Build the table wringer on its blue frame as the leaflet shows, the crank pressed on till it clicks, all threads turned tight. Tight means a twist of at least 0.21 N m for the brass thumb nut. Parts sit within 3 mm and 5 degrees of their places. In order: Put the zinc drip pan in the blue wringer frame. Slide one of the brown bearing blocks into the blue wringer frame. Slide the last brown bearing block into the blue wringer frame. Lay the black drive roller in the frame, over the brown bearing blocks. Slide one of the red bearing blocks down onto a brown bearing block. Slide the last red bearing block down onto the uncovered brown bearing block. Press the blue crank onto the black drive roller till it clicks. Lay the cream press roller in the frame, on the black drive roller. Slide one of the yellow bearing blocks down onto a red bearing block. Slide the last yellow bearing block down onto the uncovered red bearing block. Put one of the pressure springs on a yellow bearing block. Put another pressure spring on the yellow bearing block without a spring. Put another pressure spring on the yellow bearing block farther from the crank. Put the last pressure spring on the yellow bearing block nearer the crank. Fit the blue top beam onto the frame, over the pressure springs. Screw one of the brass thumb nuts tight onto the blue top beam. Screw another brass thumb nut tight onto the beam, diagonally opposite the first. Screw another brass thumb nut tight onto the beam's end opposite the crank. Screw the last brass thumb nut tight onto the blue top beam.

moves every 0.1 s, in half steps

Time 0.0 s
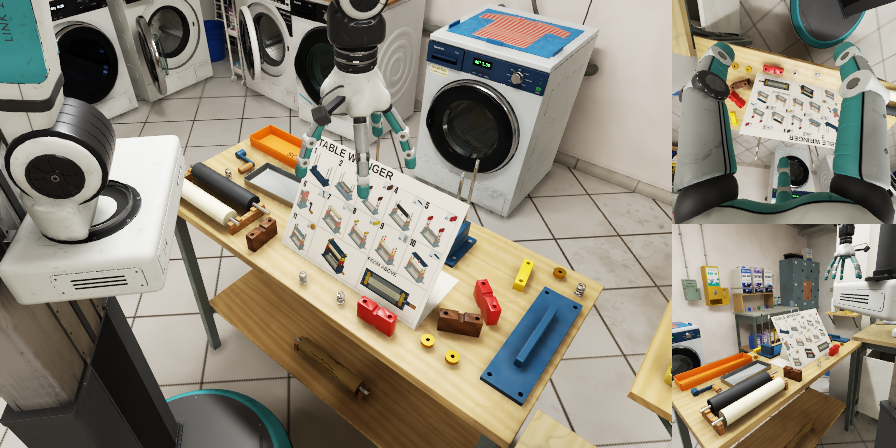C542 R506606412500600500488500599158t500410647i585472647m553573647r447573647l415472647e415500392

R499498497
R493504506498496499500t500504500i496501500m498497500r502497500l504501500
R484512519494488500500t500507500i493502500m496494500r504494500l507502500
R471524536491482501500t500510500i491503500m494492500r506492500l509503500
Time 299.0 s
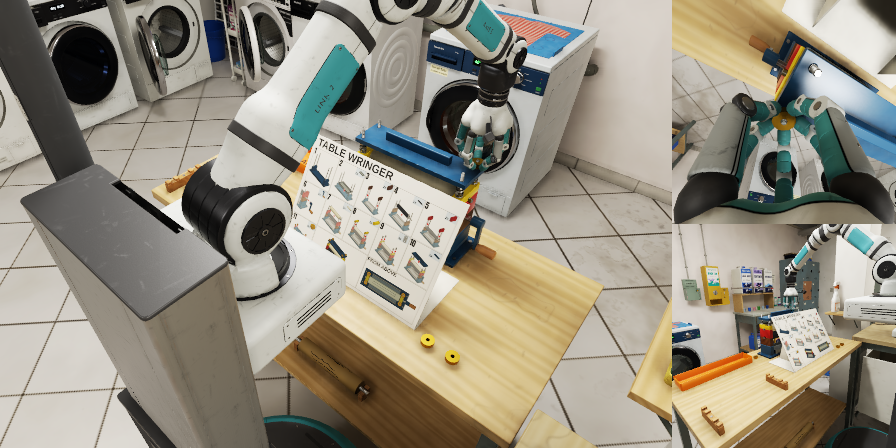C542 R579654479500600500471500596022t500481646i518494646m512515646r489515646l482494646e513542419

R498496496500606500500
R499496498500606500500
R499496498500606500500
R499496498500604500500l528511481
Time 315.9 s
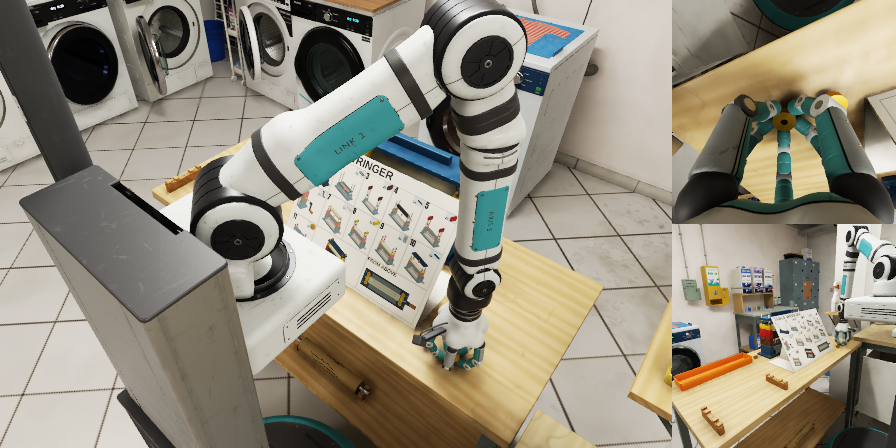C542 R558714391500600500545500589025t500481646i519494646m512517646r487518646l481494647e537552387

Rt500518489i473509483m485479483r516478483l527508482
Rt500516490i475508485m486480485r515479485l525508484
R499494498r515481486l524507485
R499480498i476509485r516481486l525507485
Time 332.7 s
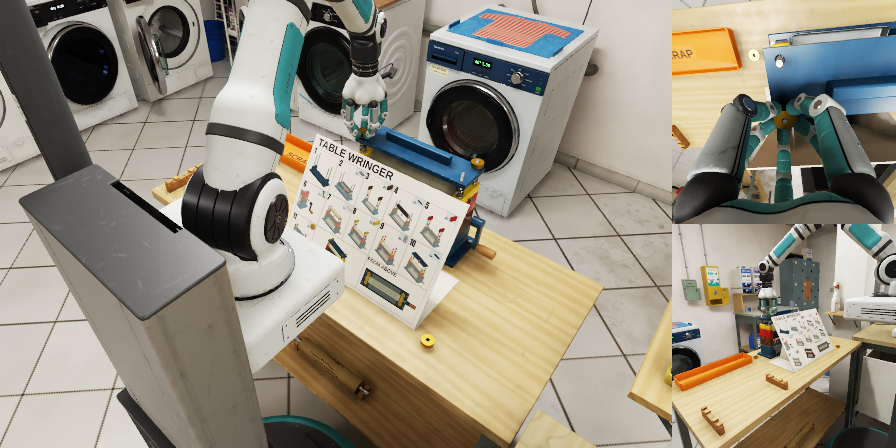C542 R515653513500600500483500402022t500481646i519493646m512516646r489515646l483495646e486537431

hold
Rt500518490i476511484m484479483r518480483l527505482
R501496497500498500500t500508496i489506494m492490494r509490494l513502493
R501496497500496500500t500499500i500500501m500499500r500499500l501500500
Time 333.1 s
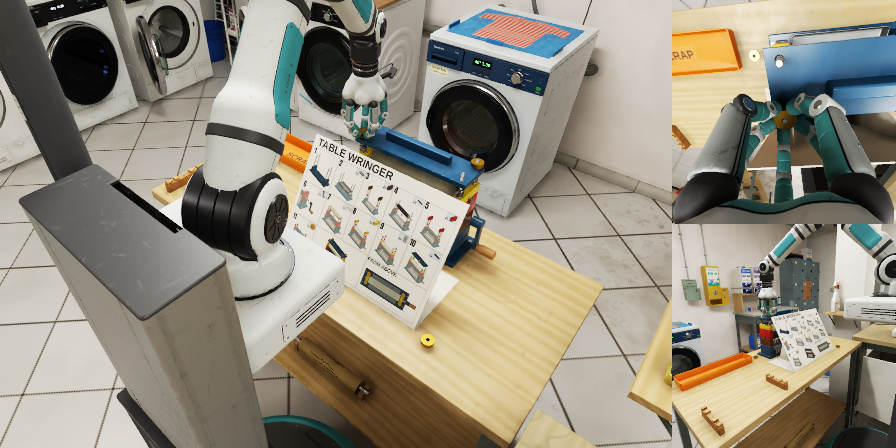C542 R515653513500600500483500402023t500481646i519492646m512516646r489515647l483495646e485537431

R501496497500496500500i501500500m501500500r500501500l499500500
R501498497500494500500m500500499r500500499
R501500497500474500500t500500499i500500499m500500499r500500499l500500499
R501498497500446500500t500499499i501499499m501501499r500501499l499499499
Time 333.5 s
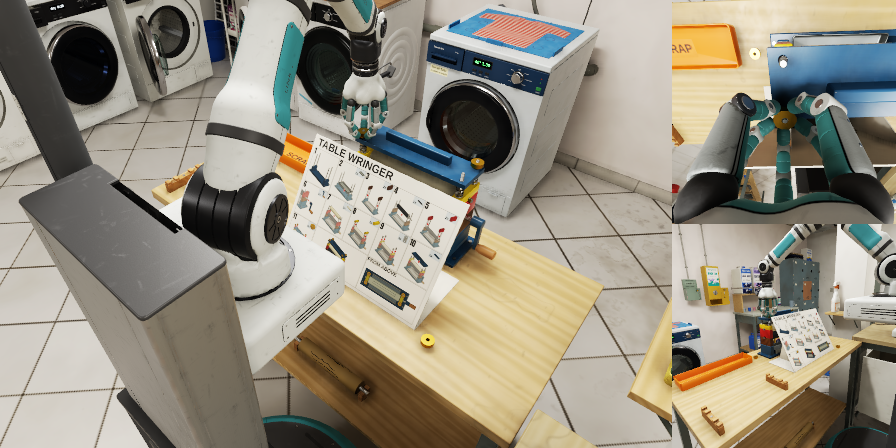C542 R515653513500600500492500400027t500479646i521492646m512518647r487517647l481495647e486537431

R501498497500422500500t500494499i505498499m504504499r497505499l494498499
R500498496500406500500t500492500i506499500m504505500r497507499l492497499
R500498496501400502500t500495501i504500501l494498500
R500498496501398502500t500499501m501501501r499502501
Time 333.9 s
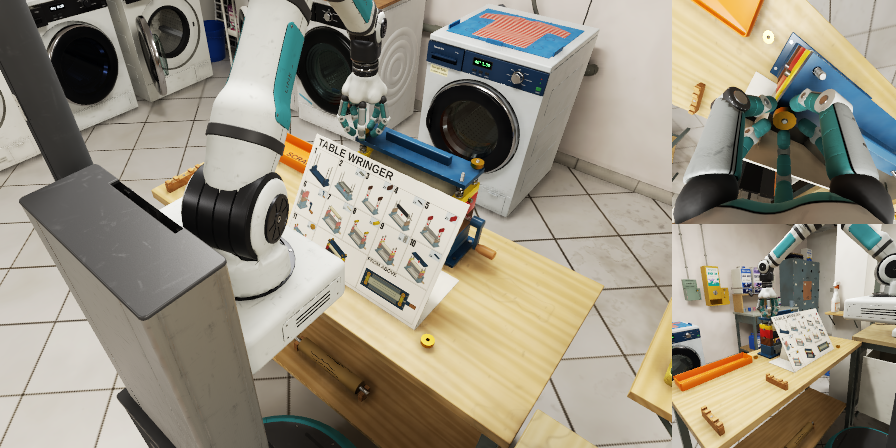C542 R515653513500600500555500417039t500472646i525491646m516522646r484522646l475492646e486537431

R500498496500398500500
R501498497502398499500
R501498497500398500500
R500498496500398500500
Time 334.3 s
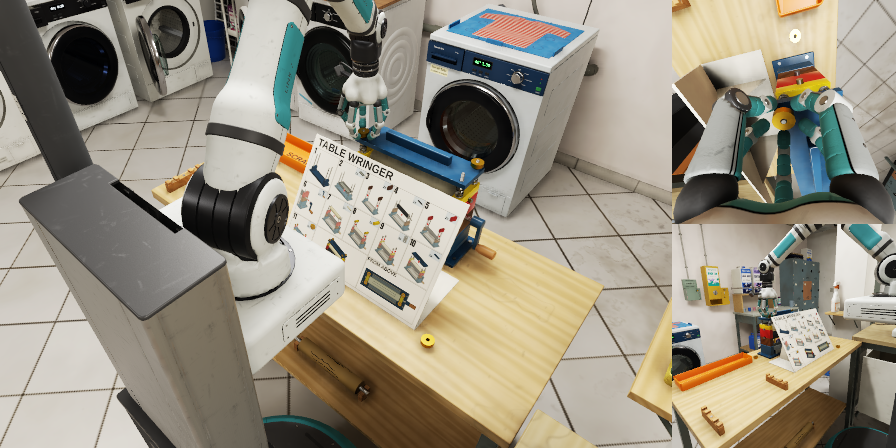C542 R516653513500600500598500479039t500473646i526491647m516522647r484522647l474492646e486537431

R500498496500396500500
R500496496500396500500
R500498496500398500500
R501498497500398500500
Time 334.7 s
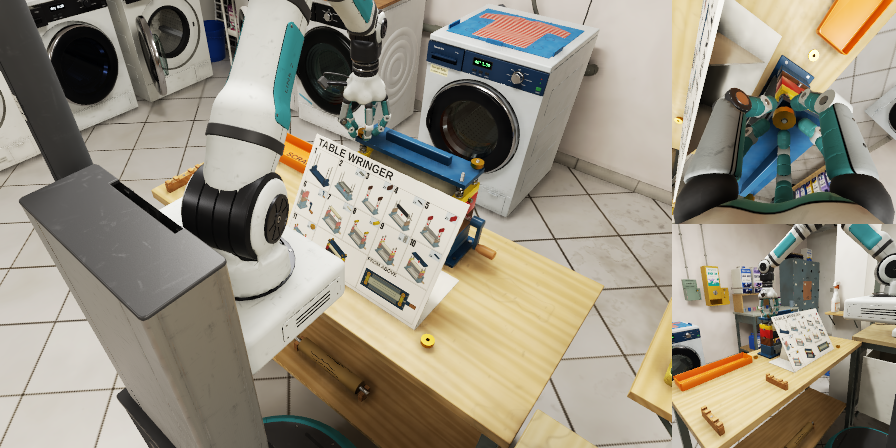C542 R515653512500600500584500554039t500473646i526491647m516522647r484522647l474492646e485536431

R501498497500398500500
R501498497500398500500
R500498496500398500500
R500498496500398500500
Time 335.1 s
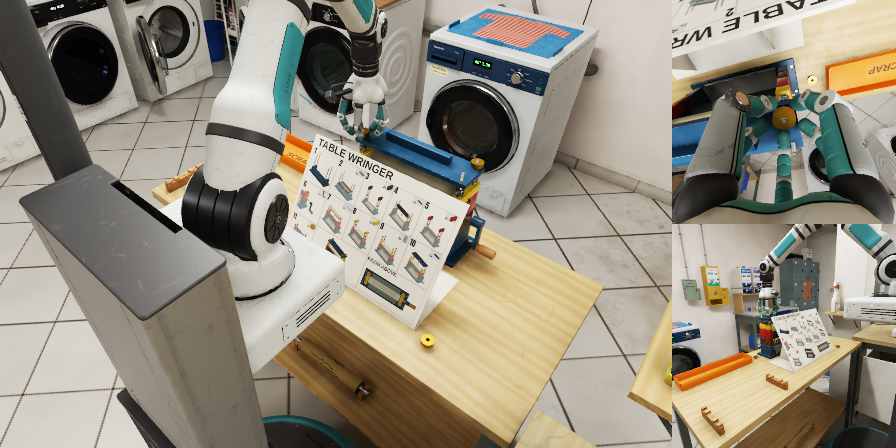C542 R516653512500600500523500597039t500473646i526491647m516522647r484522647l474492646e486537431

R499498498500398500500
R499498498500398500500
R501498497500396500500
R500496496500396500500
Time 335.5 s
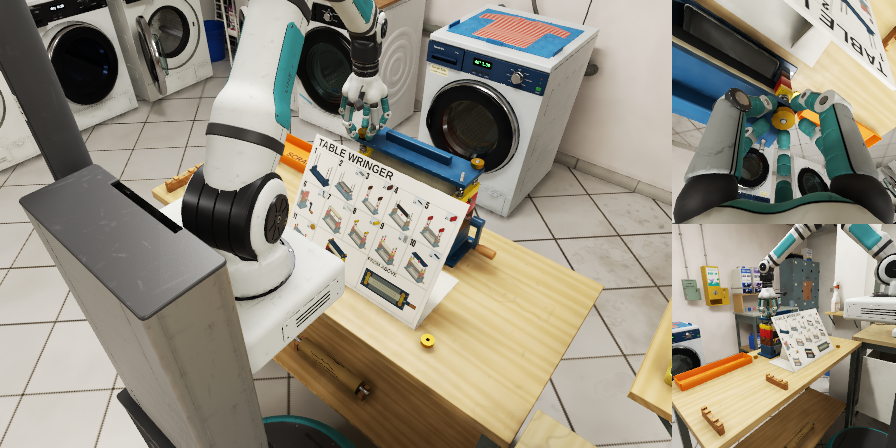C542 R516653513500600500448500586039t500473646i526491647m516522647r484522647l474492646e486537431

R500496496500398500500
R501498497500398500500
R501498497502398499500
R501498497502398499500
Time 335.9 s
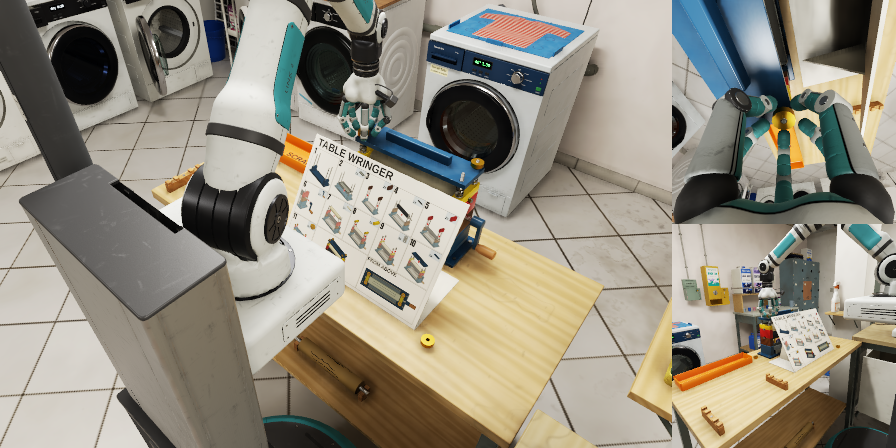C542 R516653513500600500403500525039t500473646i526491647m516522647r484522647l474492646e486537431

R498498496500398500500
R498498496500398500500
R501498497500398500500
R501498497500400500500
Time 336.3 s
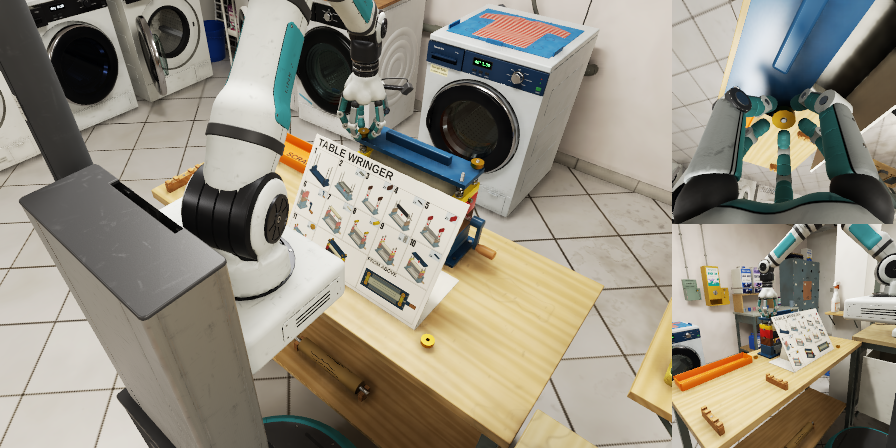C542 R515653513500600500409500459039t500473646i526491647m516522647r484522647l474492646e486537431

R501498497500410500500
R501496497500428500500
R500498496502460499500
R500498496502486499500
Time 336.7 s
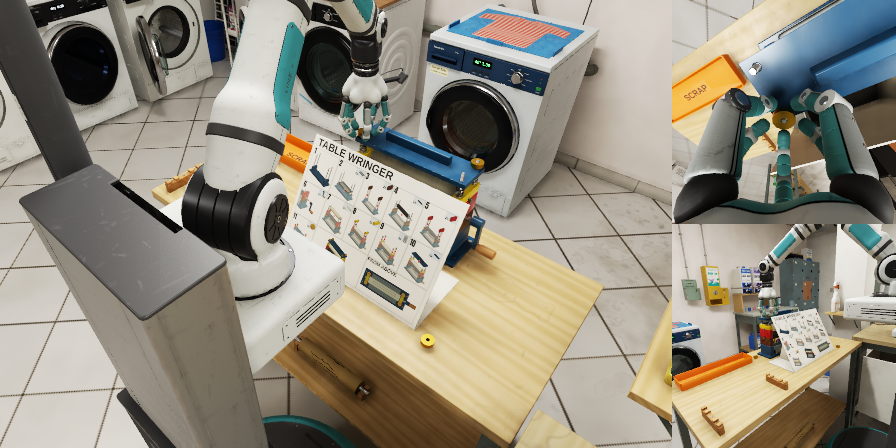C542 R516653513500600500449500414039t500473646i526491647m516522647r484522647l474492646e486537431

R500498496500498500500
R499498498
hold
Rt500502500i498501500m499498500r502498500l501500501
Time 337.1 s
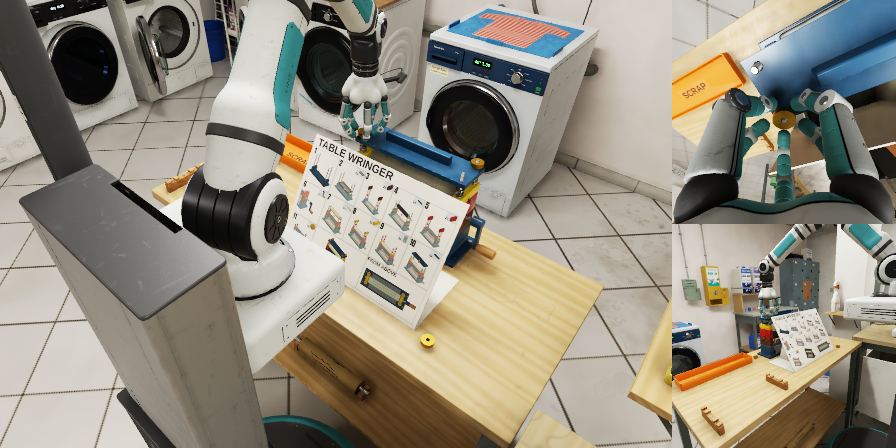C542 R515653513500600500450500413039t500473646i526491647m516522647r484522647l474492646e485537431

R500498496500502500500t500505500i495502500m497496500r504495500l504501501
R500498496500504500500m497496500
R501496497500506500500t500505501i495502500m497495500r504495500l506502500
R501496497500510500500t500505500i495502499m497495499r504495499l506502499
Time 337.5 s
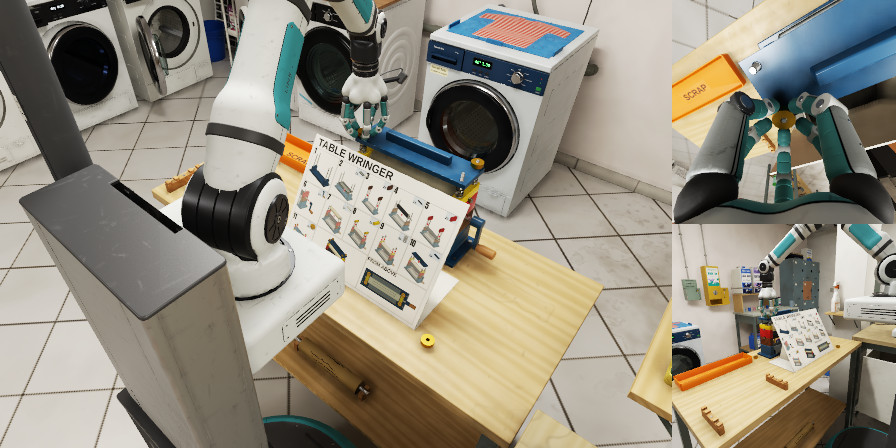C542 R515653512500600500448500414030t500477647i522493647m514519647r487518647l477493647e485537431

R501498497500528500500t500499500i495502500m497495500r504495500l506502500
R500498496502550499500t500499499i499500499m499500499r501499499l506502499
R500498496502576499500t500508497i493503496m495493496r505492495l507502496
R501500497501596502500t500517492i482507489m488485489r511483488l518505489
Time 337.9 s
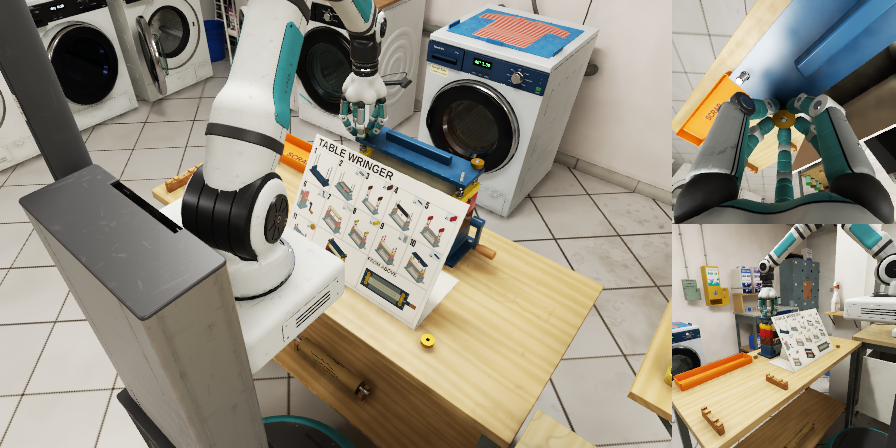C542 R515653512501600500426500432027t500477647i520492647m513517647r489517648l481494648e485536431

R501500497501604502500t500522488i474510483m484478483r515476482l526507482
R500498496500606500500t500523487i472511481m483476481r516474480l528507481
R500498496500606500500t500522487r516473479
R498498496500606500500i474511482
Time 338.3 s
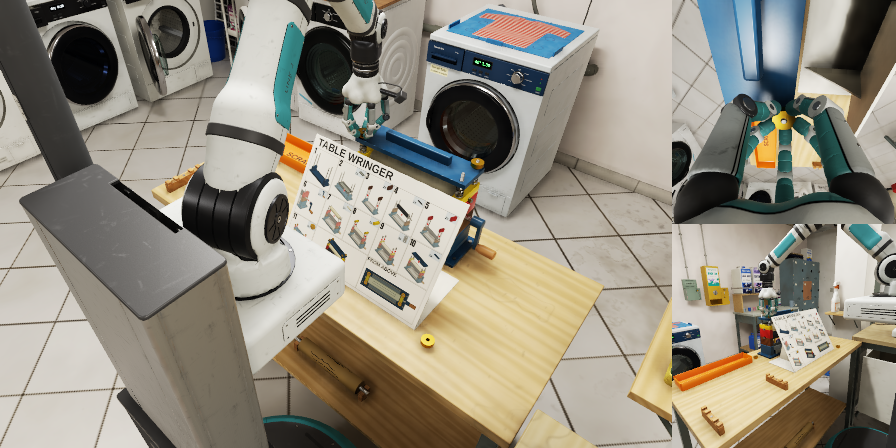C542 R516653513500600500401500513022t500480646i517493646m511516646r490516647l482495646e486537431

R500498496500606500500r515473480l528506481
R501498497500606500500
R501498497500604500500
R500498496501604502500
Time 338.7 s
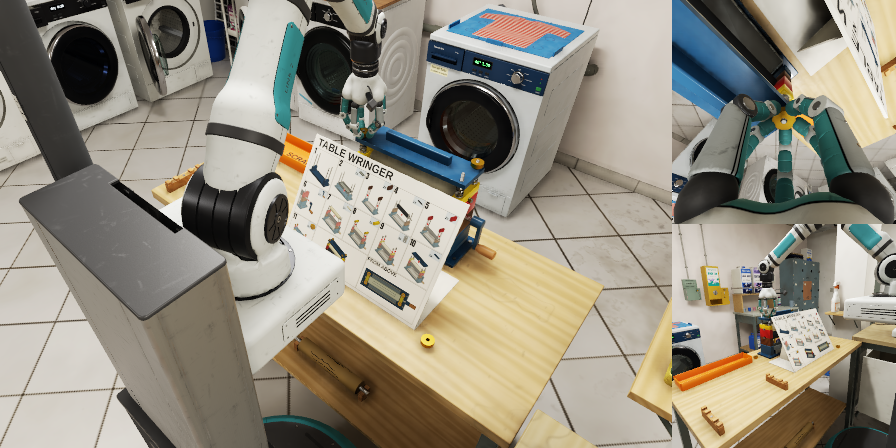C542 R516653513500600500433500574022t500480646i517493646m511515646r490516647l482495646e485537431

R500498496501606502500
R501498497500606500500i475512482m485477482r514472480
R500498496500606500500
R500498496500606500500
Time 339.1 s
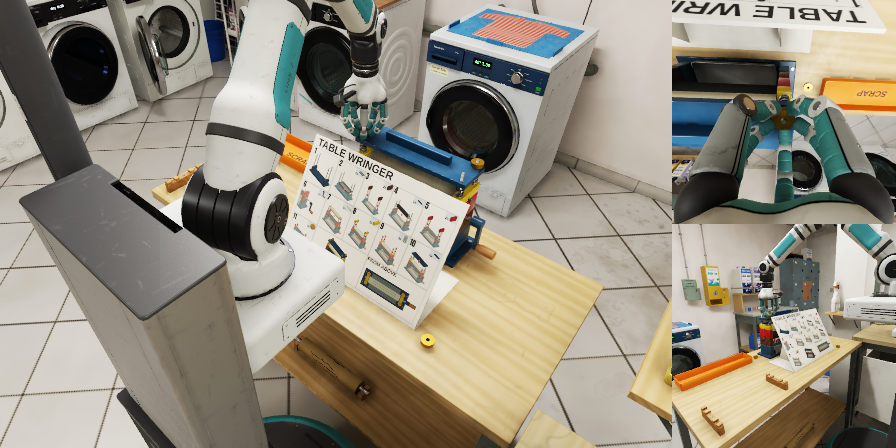C542 R516654513500600500505500600022t500480646i517493646m511516646r490516647l482495646e486537431

R500498496500606500500
R500498496500604500500
R500498496501604502500
R500498496503606501500
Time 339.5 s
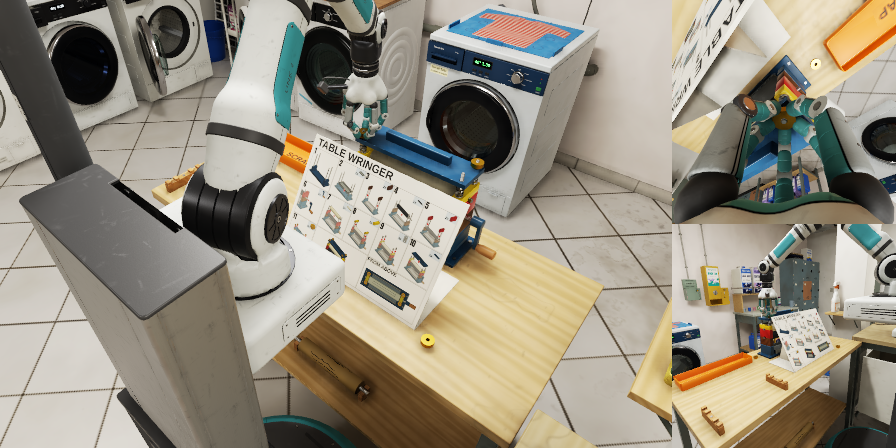C542 R516654513500600500581500559023t500480646i518494646m510516646r490516647l482495646e486537431

R500498496502606499500
R498498496500606500500m486476482r514472479
R499498498500606500500
R500498496500604500500
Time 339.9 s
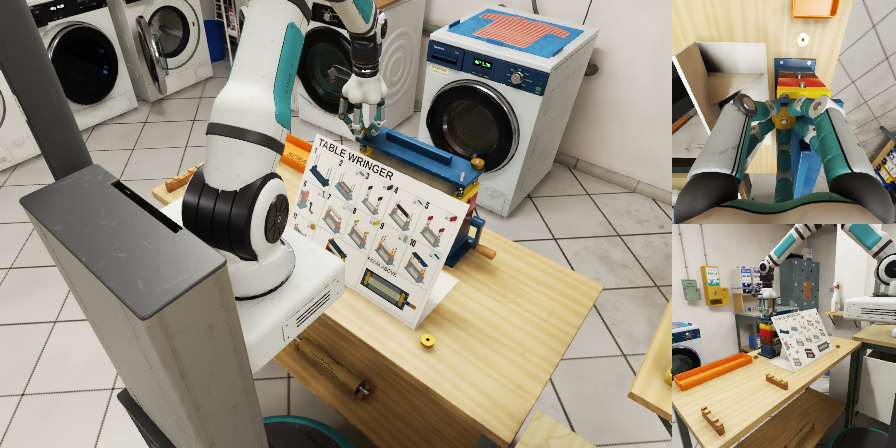C542 R516654513500600500599500483022t500480646i518494646m510516646r489515647l482494646e486537431

R500498496500604500500
R500498496500606500500m488475482l527509480
R498498496500606500500
R499498498500606500500i473509482m489474482r516474480l526511481
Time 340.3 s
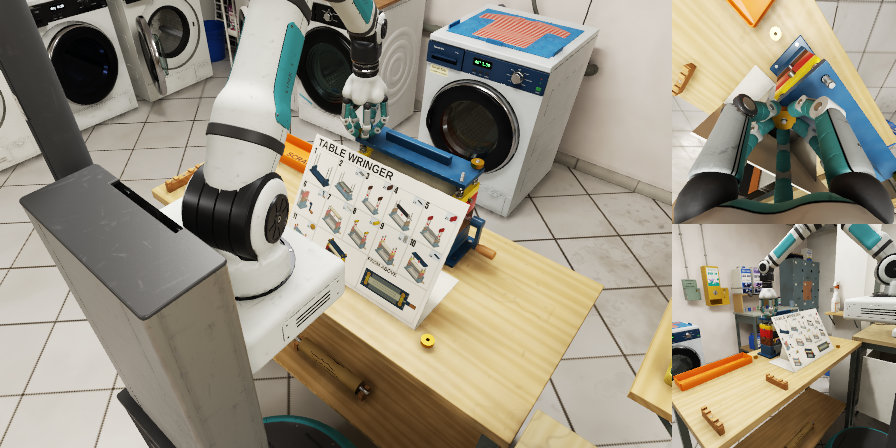C542 R516654512500600500557500418022t500480646i518496646m509517646r488514646l483493646e486537431

R501498497502604499500
R501498497502594499500
R501498497500580500500i473508482m490473482l526512481
R501498497500552500500
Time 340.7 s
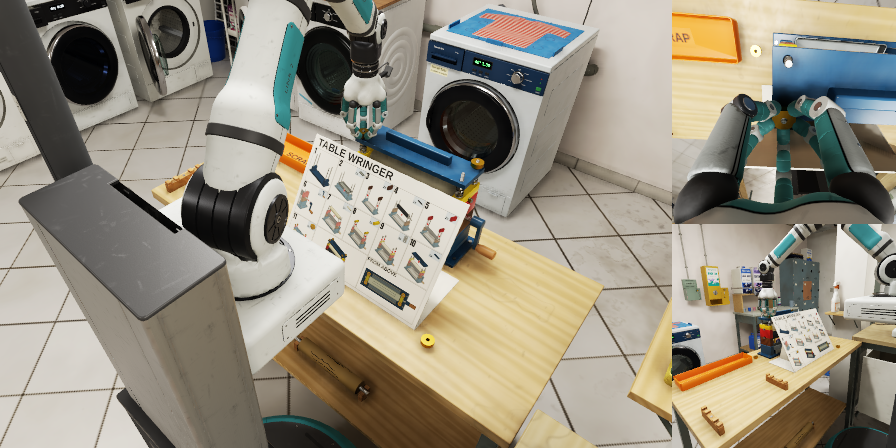C542 R516654512500600500490500400022t500480646i518495646m510516646r489515646l483493646e486537431

hold
hold
R501498497500498500500t500518490i476507484m490477485r514477483l523510484
R501498497500496500500t500508496i489503495m496490495r506490494l510504495
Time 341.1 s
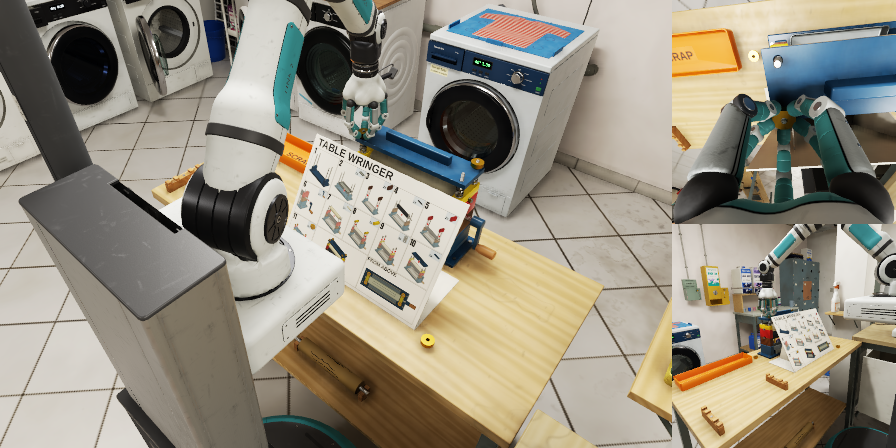C542 R516654513500600500482500402022t500480646i518495646m510516646r489515647l482494646e486537431

R501498497500496500500t500499500i500500501m500500501r500500501l500500501
R501498497500490500500i501500500m501500500r500501500l499500500
R501498497500466500500m501500499r500500499
R500500496500438500500t500500499i500500499m501500499r500500499l500500499
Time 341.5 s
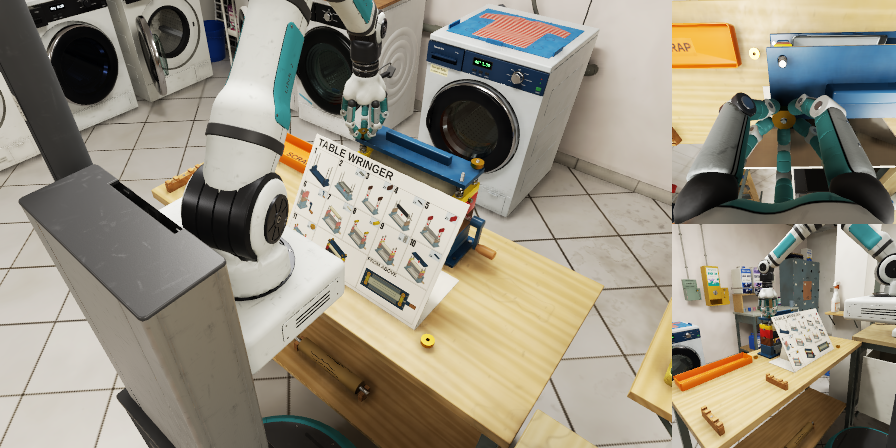C542 R516654513500600500495500400027t500478647i520494647m511518647r488517647l480493647e486537431

R500498496501416502500t500498499i502499499m502501499r499501499l499500499
R500498496501404502500t500494500i506497500m505504500r496506500l494499500
R501498497500398500500i506497500m505504500l493499499
R499498498500396500500t500497500m503503500r497504500l495499500
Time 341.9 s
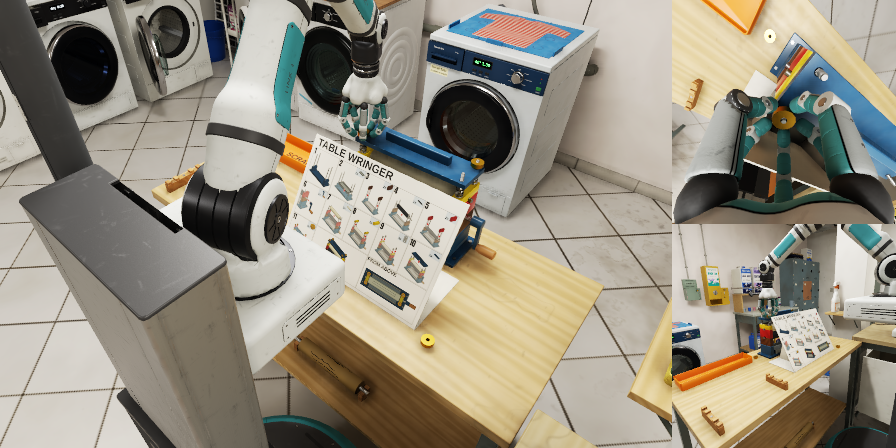C542 R516654512500600500559500420036t500473647i524492646m515521646r485521647l476492646e486537431

R499498498500398500500i501499500l498500500
R501498497500398500500
R500498496500398500500
R500496496500398500500
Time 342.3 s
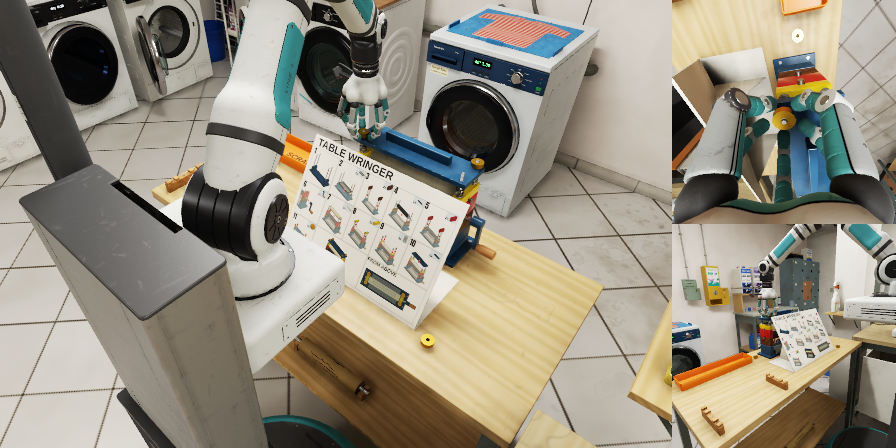C542 R516654512500600500599500484038t500473646i526491646m516522646r484522647l474492646e486537431

R501496497500396500500
R499498498500396500500
R499500498500398500500
R500498496501398502500
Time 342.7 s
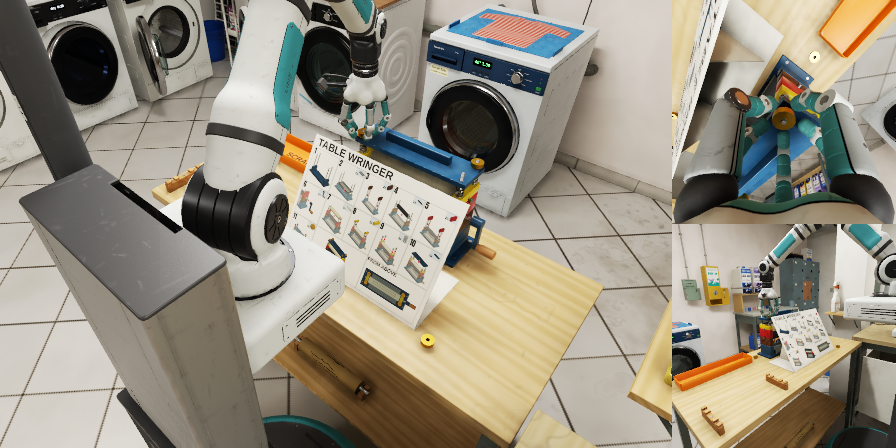C542 R515654513500600500582500558038t500473646i526491646m516522646r484522647l474492646e486537431

R500498496501398502500
R501496497500398500500
R501498497500398500500
R501498497500398500500
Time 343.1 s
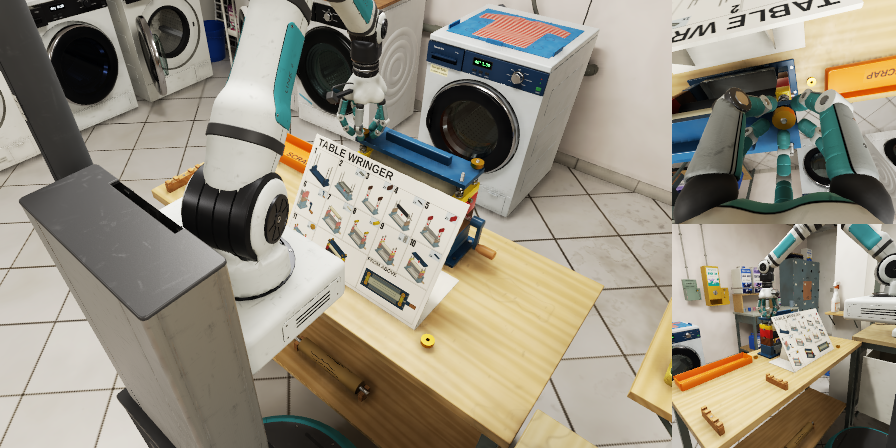C542 R516654513500600500518500598038t500473646i526491646m516522646r484522647l474492646e486537431

R500498496500396500500
R500498496502396499500
R499498498502398499500
R501498497500398500500
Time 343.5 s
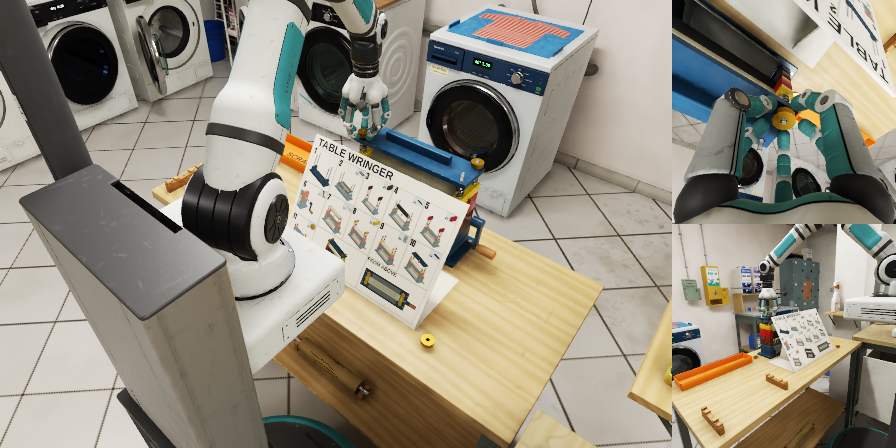C542 R516654512500600501452500588038t500473646i526491646m516522646r484522647l474492646e486537431

R501498497500398500500
R500498496500398500500
R500496496500398500500
R498496496500398500500
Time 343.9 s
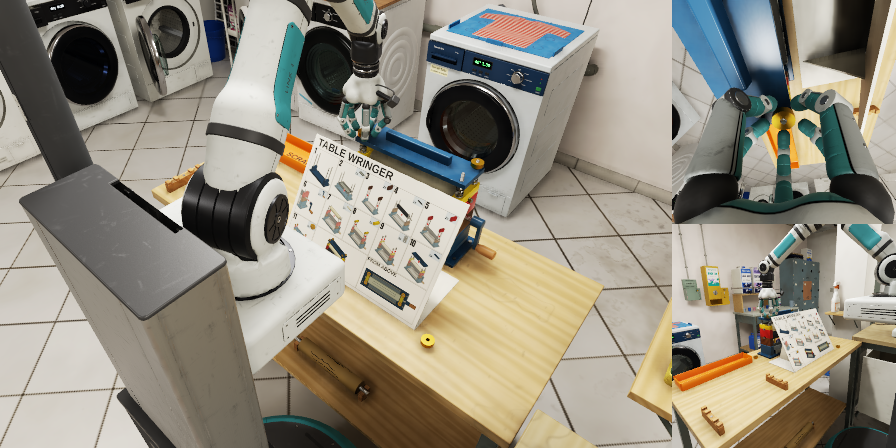C542 R516654512500600500404500529038t500473646i526491646m516522646r484522647l474492646e486537431

R501498497502396499500
R501498497502396499500
R501498497500398500500
R499498498500404500500
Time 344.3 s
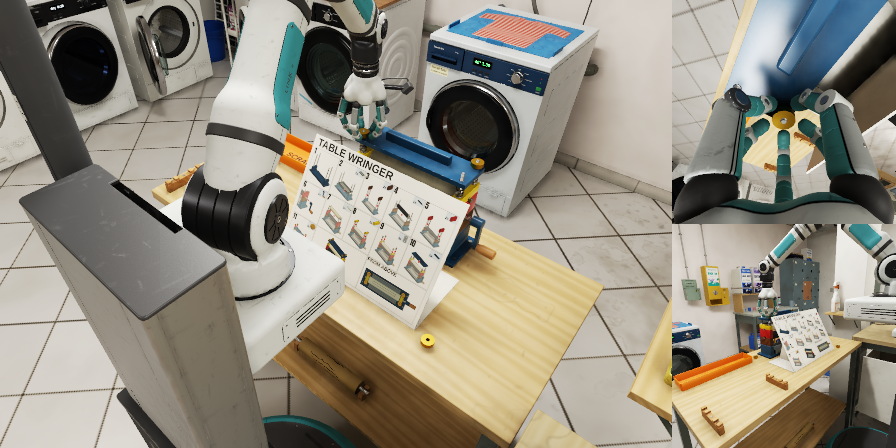C542 R516654513500600500416500446038t500473646i526491646m516522646r484522647l474492646e486537431

R500498496500414500500
R500498496500436500500
R501498497502470499500
R501498497502492499500
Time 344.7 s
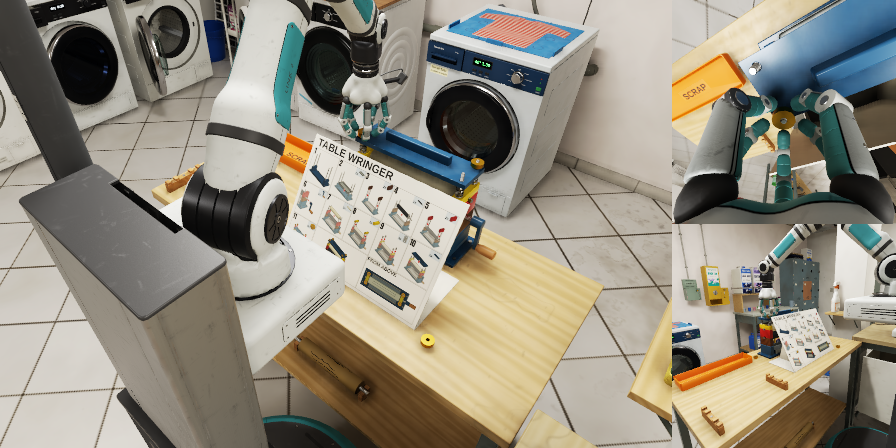C542 R516654512500600500449500414038t500473646i526491646m516522646r484522647l474492646e486537431

hold
hold
R499498498500504500500t500502500i498501500m499498500r502498500l502501500
Rt500504500i496502500m498497500r503496500l504501500
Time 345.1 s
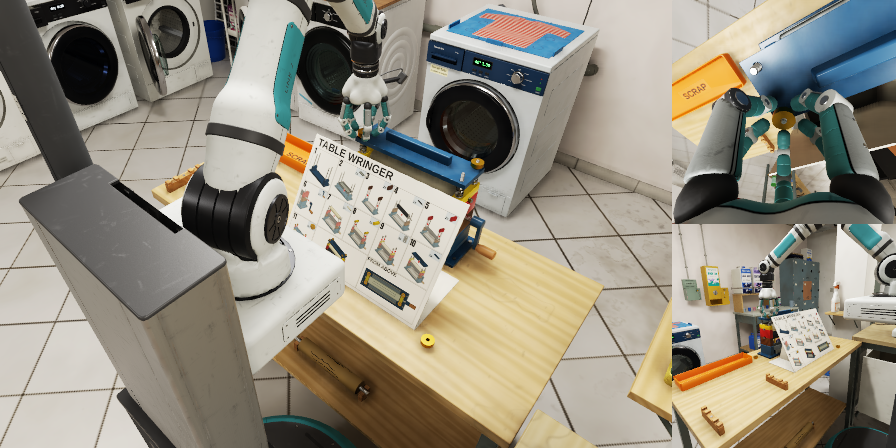C542 R516654513500600500450500414038t500473646i526491646m516522646r484522647l474492646e486537431

R500498496500504500500
R500498496500508500500t500504500i496501500m498497500r503496500l504501500
R501498497500526500500t500504500i496501500m498497500r503496500l504501500
R501498497500550500500t500504500i496501500m498497500r503496500l504501500
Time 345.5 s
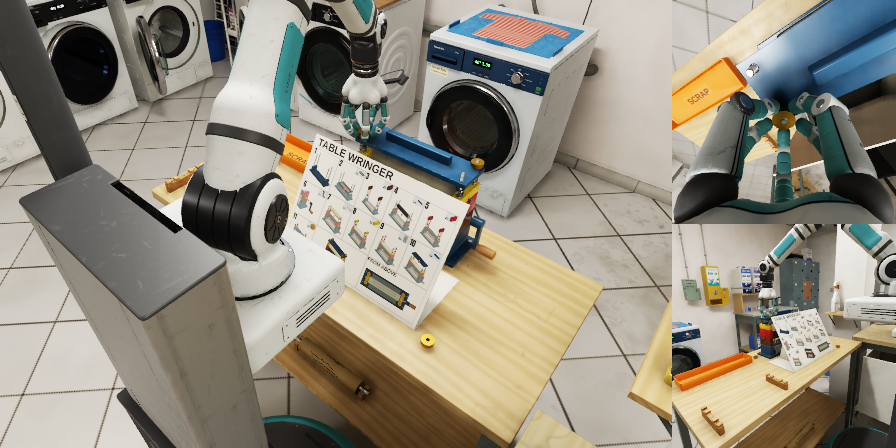C542 R516654513500600500441500419028t500478646i521493647m513519646r487517647l479493646e486537431

R500498496500576500500t500499500i495501500m498497500r503496500l504501500
R500498496500594500500i500501500m501500500r500500499l505502500
R500498496500602500500t500507497i491503495m495493496r506491495l509503496
R501498497500604500500t500517492i481507488m489485489r512482487l519506488
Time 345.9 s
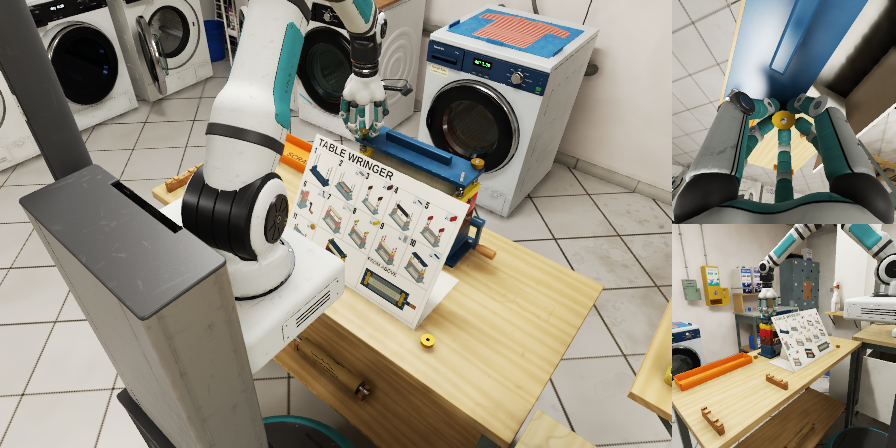C542 R516654513500600500404500472026t500478646i519493647m513517646r489517647l481494647e486537431

R501498497500606500500t500522488i472510480m483477482r518474479l528509479
R500498496500606500500l527508480
R500496496502606499500r515474480l527507481
R500496496502606499500
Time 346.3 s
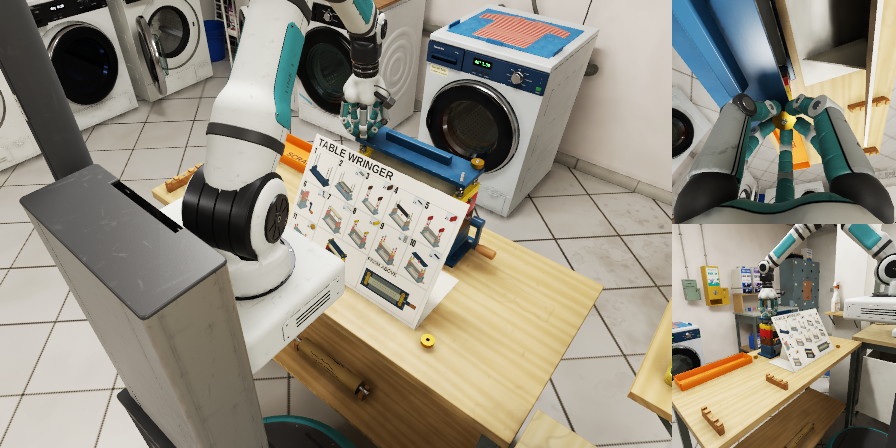C542 R516654513500600500413500549023t500480646i517492646m512515645r492517646l482496646e486537431

R500496496501606502500i474512481l527505481
R500496496501604502500
R500496496500604500500i475512482m484480484r513473480l527505482
R498496496500606500500
